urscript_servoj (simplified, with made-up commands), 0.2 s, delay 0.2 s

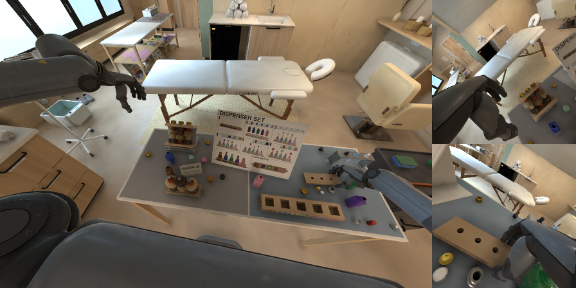R joints 13 70 -37 72 99 -26 -20, 526 -533 890, 0 14 -99, 100 6 1, 52, tips 15 12 124, 27 80 125, 6 81 125, -15 74 121. L joints 67 116 -71 128 87 -44 32, 519 391 1243, -1 0 -100, -100 8 1, 63, tips 17 -7 124, 27 -86 125, 6 -87 125, -16 -86 121. Torso joints 832. Base. Camera 124 12 1579, 60 10 -79, 17 -99 0
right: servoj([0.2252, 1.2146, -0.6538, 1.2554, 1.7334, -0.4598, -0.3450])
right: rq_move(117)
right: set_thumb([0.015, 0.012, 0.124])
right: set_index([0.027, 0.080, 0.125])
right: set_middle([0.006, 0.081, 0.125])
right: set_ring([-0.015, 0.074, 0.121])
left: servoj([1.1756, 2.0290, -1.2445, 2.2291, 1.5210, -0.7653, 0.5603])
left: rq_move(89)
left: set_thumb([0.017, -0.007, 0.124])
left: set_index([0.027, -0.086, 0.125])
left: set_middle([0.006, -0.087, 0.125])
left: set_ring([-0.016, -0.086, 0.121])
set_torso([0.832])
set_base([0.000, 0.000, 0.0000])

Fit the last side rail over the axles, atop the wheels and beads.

right: servoj([0.1926, 1.4249, -0.6465, 1.4704, 1.7427, -0.4608, -0.1777])
right: rq_move(156)
right: set_thumb([0.019, 0.039, 0.119])
right: set_index([0.026, 0.063, 0.122])
right: set_middle([0.006, 0.070, 0.123])
right: set_ring([-0.015, 0.073, 0.121])
left: servoj([1.1736, 2.0275, -1.2463, 2.2284, 1.5175, -0.7625, 0.5618])
left: rq_move(88)
set_torso([0.833])
set_base([0.000, 0.000, -0.0002])
